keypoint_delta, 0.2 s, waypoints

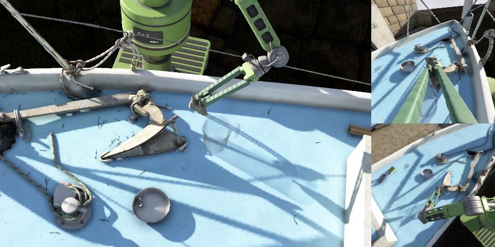R 147 1454 1034, -81 52 -27, -32 -2 95, 4. Camera 1747, 4 85 53, 100 -5 0

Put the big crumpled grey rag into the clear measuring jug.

R535511480495482488495482479
